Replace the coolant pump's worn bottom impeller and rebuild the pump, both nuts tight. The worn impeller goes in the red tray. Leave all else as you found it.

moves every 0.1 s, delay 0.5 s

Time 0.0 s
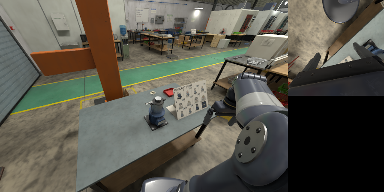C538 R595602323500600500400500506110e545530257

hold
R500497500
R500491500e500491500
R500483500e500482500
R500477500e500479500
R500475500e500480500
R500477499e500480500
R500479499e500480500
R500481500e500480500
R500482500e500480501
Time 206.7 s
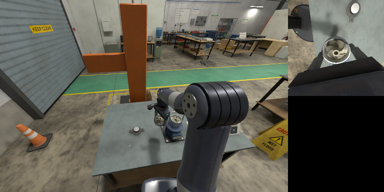C538 R533639360499600500452500588087e539537289

R537505513500509499500
R521513507500505499500
R508516502
R502510500
R500502499501500500500
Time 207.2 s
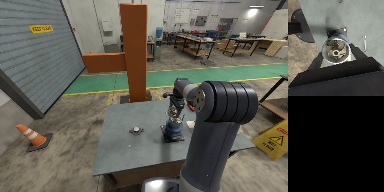C538 R559629370500600500478500597087e547538292

hold
hold
hold
hold
hold
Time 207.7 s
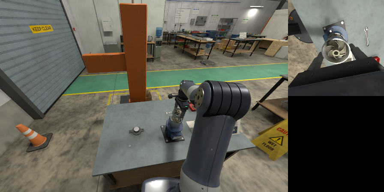C538 R567636373500600500484500599087e552542298

R500503499
R500508499
R500510499
R500509499
R500508499
R500508499
R500510499
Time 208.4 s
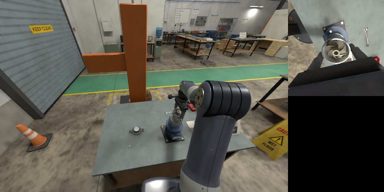C538 R567637373500600500484500599087e552542298

R500512500
R500512499
R500510499
R501507499
R501504499
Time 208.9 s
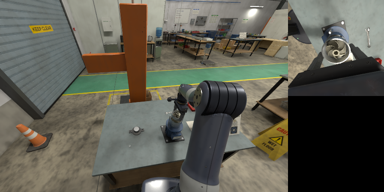C538 R567643373500600500484500599087e552543300

hold
R500501499500500500500
hold
hold
R500501499500500500517
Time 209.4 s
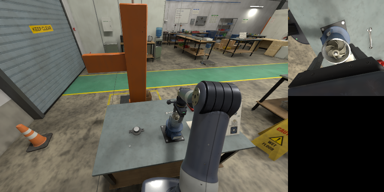C538 R567649373500600500484500599087e553545303

R500500499
hold
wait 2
R500491499
R500482499
R500481499
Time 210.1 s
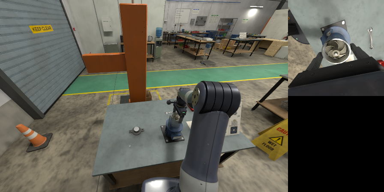C538 R567649373500600500484500599098e553545303

R501486499
R501492499
hold
hold
hold
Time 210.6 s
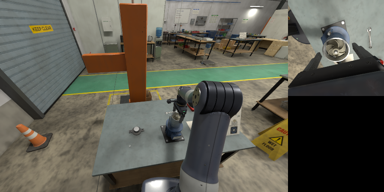C538 R567647373500600500484500599104e552544302

R487505495500494500464
R473510489500486500500
R461514486500480500500
R455518485500476500500
R452520486500474500500
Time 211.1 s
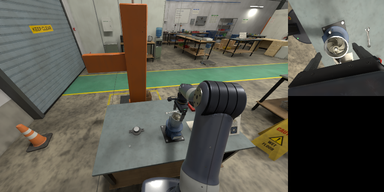C538 R567642373500600500484500599104e552543300

R451521489500473501500
R452522494500474501500
R451523497500473500500
R451525500500473500500
R452525503500473501500
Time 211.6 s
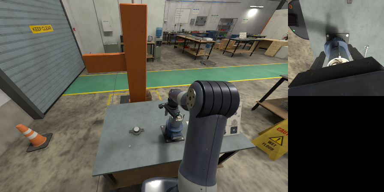C538 R548649367501600500452500588071e546542299

R453525508500474501500
R454526511500474501500
R455526514500474501500
R457526517501475501500
R462524516501478501500
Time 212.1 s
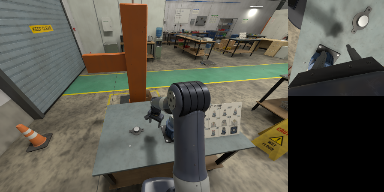C538 R521663365501600500415501552068e534546304

R467520514500480500500
R474516512500484500500
R483511508501490501500
R492505503501495501500
R498500501
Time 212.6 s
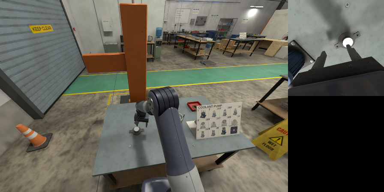C538 R498676372500600500400500510068e519558316

hold
hold
hold
R501511499
R501523499
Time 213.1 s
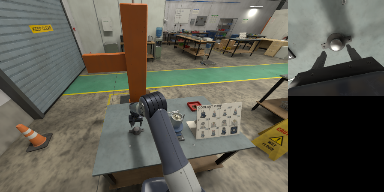C538 R485684378500600500401500484068e512568321

R501529499
R501527499
R501520499
R501512499
R501507499
R501505499
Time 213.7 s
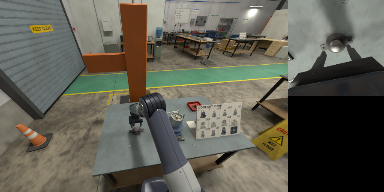C538 R485689378500600500401500484068e511571323

hold
R501500500
hold
R501499499
hold
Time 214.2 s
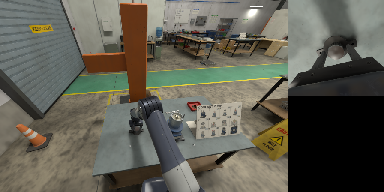C538 R485699378500600500401500484068e509578327

hold
R501499499500500500460
R501499499500500500460
R501499499500500500460
R501499499500500500460
R501499499500500500490
R501499499500500500490
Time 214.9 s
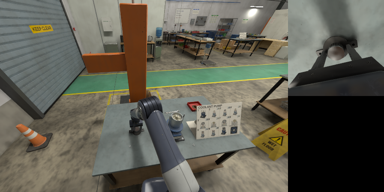C538 R485700378500600500401500484068e509578327

R501499499500500500490
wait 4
R500493500
R501485500
R502474499
R505465499
R513457499
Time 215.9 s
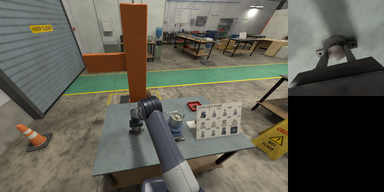C538 R485700378500600500401500484050e509578327

R524453499
R531453499
R535454498
R536456498
R537454499
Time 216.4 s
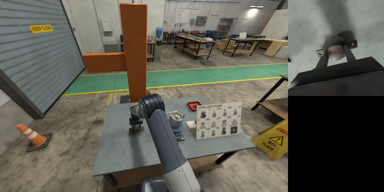C538 R486690378500600500401500484050e511572323

R536455499
R537455499
R537457498
R537457498
R540457499
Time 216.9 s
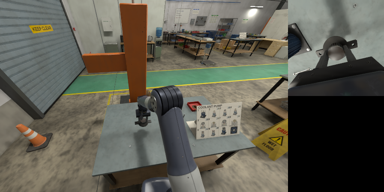C538 R503665378500600500401500484050e524555314

R543460499
R545466499
R548472498
R553481498
R555490498
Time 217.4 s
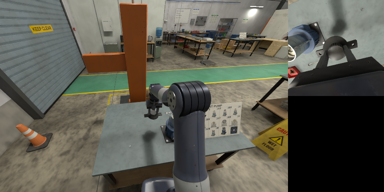C538 R523641377500600500401500484050e535545303

R549504499
R540514498
R525519498
R511519499
R503512499
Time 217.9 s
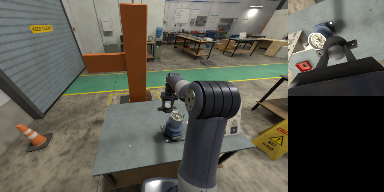C538 R545625376500600500401500484050e545540296

hold
hold
hold
hold
hold
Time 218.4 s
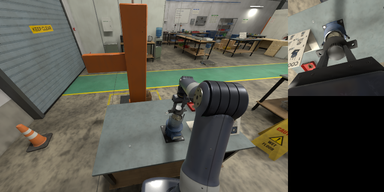C538 R566631376500600500401500484050e551542299

R501503495
R501507491
R501508491
R501508493
R501507496
R501506498
R500505499
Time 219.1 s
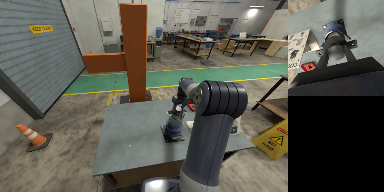C538 R566633376500600500401500484050e551542299

R500504499
R500505499
R500506499
R500506499
R500505499
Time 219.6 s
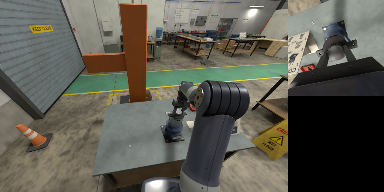C538 R567638373500600500401500484050e552542299

hold
hold
hold
hold
R500500499500500500513
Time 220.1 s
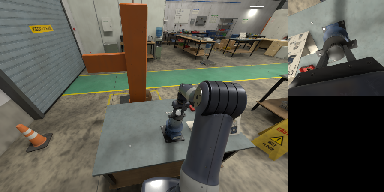C538 R567641373500600500401500484050e552543300

hold
hold
hold
R501495499
R501486499
R500482499
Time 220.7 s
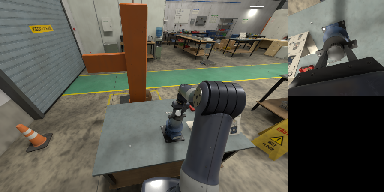C538 R567642373500600500401500484059e552543300

R500484499
R500489500
R500494500
hold
hold
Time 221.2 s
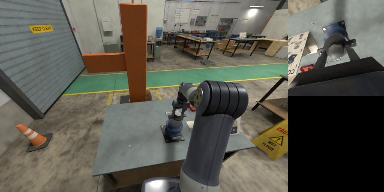C538 R567638373500600500401500484063e552543299

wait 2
R490492496500498500462
R478486492500495500500
R463490487501491500500
R451498483500489500500
R445503481500487500500
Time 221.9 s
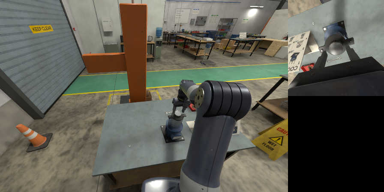C538 R567635373500600500401500484063e551542298

R445507481500486501500
R446512482500487501500
R448517483500487500500
R450523483500486500500
R452528483500486501500
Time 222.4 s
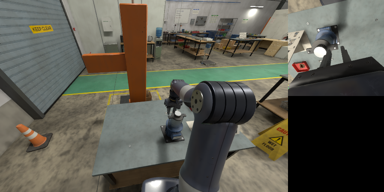C538 R548632367501600500405501470028e546538291

R456531485500487501500
R457536485500486501500
R461540487500487501500
R464543488500487501500
R466544488500487500500
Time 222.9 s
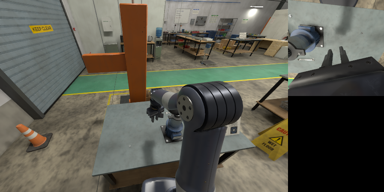C538 R519641358501600500416501446025e536537288

R467545488500487500500
R467545489500488501500
R468544489500488501500
R471540490500489501500
R474536491500490501500
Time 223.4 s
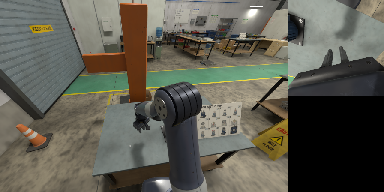C538 R497663350501600500432501426025e524543296

R480528493500492501500
R486520494500494500500
R493509497
hold
hold
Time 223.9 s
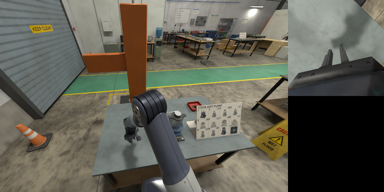C538 R479687345501600500450500413025e507556307

hold
hold
R501511500500499501500
R501522501
R501522501
R500516500
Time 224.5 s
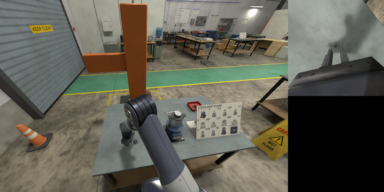C538 R473695343501600500457500410025e500563309

R501510499
R501505499
R501502499
hold
hold
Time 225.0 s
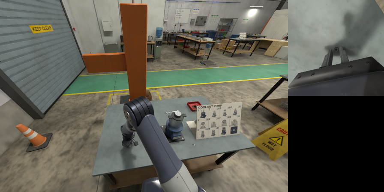C538 R473703343500600500458500409025e497568313

hold
R501501500500499500500
hold
R501501499500500500500
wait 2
R500501499500500500476
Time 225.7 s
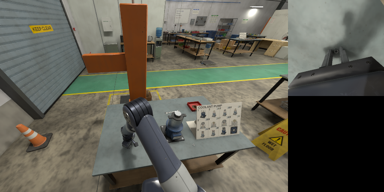C538 R473705344500600500458500409025e496571314

R500500499
hold
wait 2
R502486500
R505471501500499500500
R515461504500494500500
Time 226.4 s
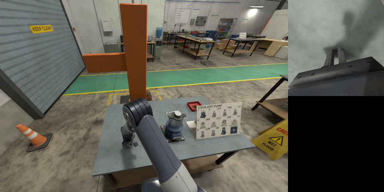C538 R473705344500600500458500409013e496571314

R526459508500490500500
R535461511500487500500
R540465513500484500500
R542467514500483500500
R542467514500484499500
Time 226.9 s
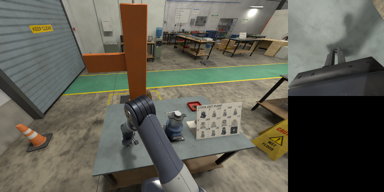C538 R475697344500600500460500408012e499566311

R542467514500484499500
R542466514500483499500
R542466514500483500500
R541467513500484500500
R542467514501484499500
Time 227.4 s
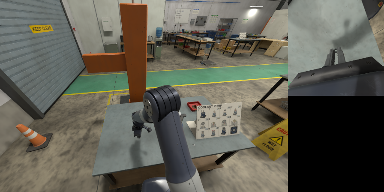C538 R495676351499600500487500401012e516551306

R542467514501483499500
R542467514500483499500
R541468514500484500500
R541468514500484500500
R541468514500484499500
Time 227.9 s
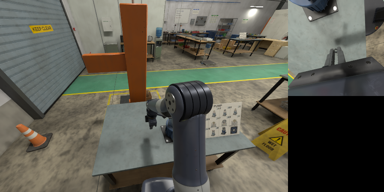C538 R516660358499600500515500401012e531543299

R539472513500485499500
R533479511500487500500
R521497506500492500500
R510510502500496499500
R503510500
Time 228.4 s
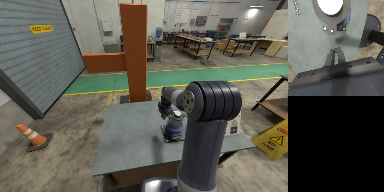C538 R541640366500600500548500412012e541539294

hold
R500500499
hold
hold
R500505500
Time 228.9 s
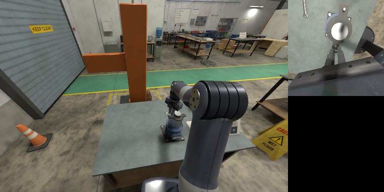C538 R553636370500600500562500422012e546540295

R499509500
R499510500
R499509499
R500507499
R500505499
R501504499
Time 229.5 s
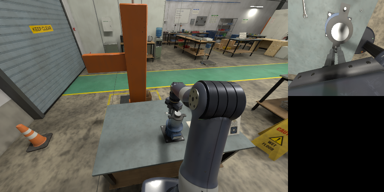C538 R553637371500600500562500422012e546540296

R500503499
hold
hold
hold
hold
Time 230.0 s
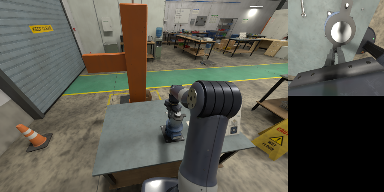C538 R553642371500600500562500422012e546541298

hold
R500502500500524501500
R500502500500548501500
R500502500500556500500
R500502499500558500500
R500502499500557500500
R500502499500557500500
R500502499500558501500
R500502499500557501500
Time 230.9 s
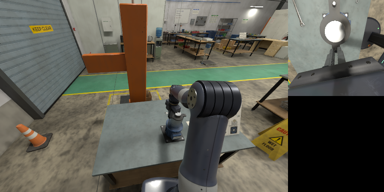C538 R553642371500600500531500405012e546542298

R500502499500558500500
R500502499500558500500
R500502499500559501500
R500502499500558501500
R500502499500558501500
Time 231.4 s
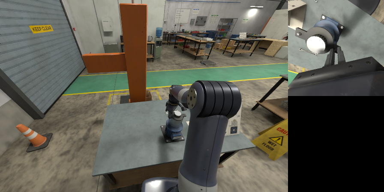C538 R553642371500600500430500428012e546542298

R499501499500558500500
R499501499500557500500
R499501499500558501500
R499501499500557501500
R499501499500558501500
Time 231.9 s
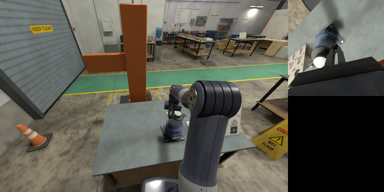C538 R553642371500600500402500518012e546542298

R499501499500558501500
R499501499500557500500
R499501499500558500500
R499501500500558500500
R499499500501558500500
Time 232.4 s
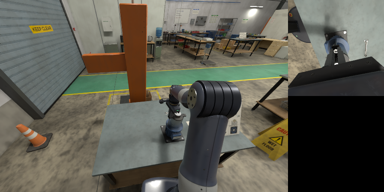C538 R553642371500600500481500598012e546542298

R499497500501554500500
R499497500501534501500
hold
R500497500500502500500
hold
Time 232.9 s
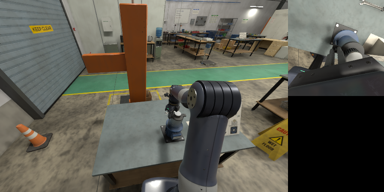C538 R553642371500600500571500570012e546542298

hold
R499497500501500500510
R499497500501500500509
R500498499
hold
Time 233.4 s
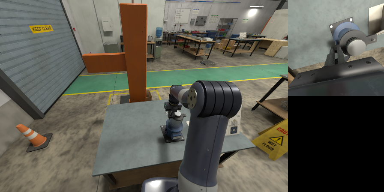C538 R553642371500600500599500515012e546542298

R501500499500496501500
R501500499500476500500
R501500499500454500500
R500500499500445500500
R500500499500444500500
